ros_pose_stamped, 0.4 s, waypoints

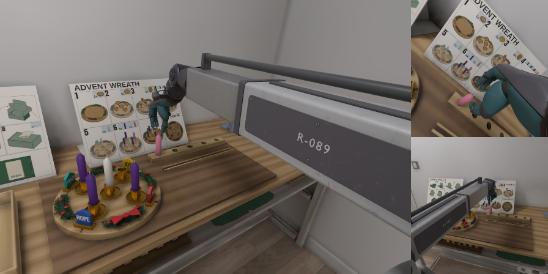R 845 -25 151, 1 0 -100, 99 15 1, 38, tips 15 21 122, 24 74 123, 6 74 123, -9 32 78, -18 32 70. Base. Camera 126 280 493, 73 -53 -43, -54 -84 10
pose: {position: {x: 0.8448, y: -0.0246, z: 0.1506}, orientation: {x: 0.652, y: 0.758, z: 0.003, w: 0.002}}
gripper: {position: 0.0382}
thumb: {thumb_x: 0.0145, thumb_y: 0.0207, thumb_z: 0.1225}
index: {index_x: 0.0237, index_y: 0.0737, index_z: 0.1231}
middle: {middle_x: 0.0059, middle_y: 0.0739, middle_z: 0.1231}
ring: {ring_x: -0.0086, ring_y: 0.0316, ring_z: 0.0784}
little: {little_x: -0.0183, little_y: 0.0322, little_z: 0.0702}
base: {forward: 0.0000, left: 0.0000, turn_left: 0.000}

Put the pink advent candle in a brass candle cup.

pose: {position: {x: 0.8462, y: -0.0252, z: 0.1433}, orientation: {x: 0.653, y: 0.758, z: 0.003, w: 0.005}}
gripper: {position: 0.0384}
thumb: {thumb_x: 0.0146, thumb_y: 0.0205, thumb_z: 0.1225}
middle: {middle_x: 0.0059, middle_y: 0.0741, middle_z: 0.1231}
ring: {ring_x: -0.0086, ring_y: 0.0316, ring_z: 0.0781}
little: {little_x: -0.0183, little_y: 0.0321, little_z: 0.0705}
base: {forward: -0.0001, left: -0.0001, turn_left: 0.000}
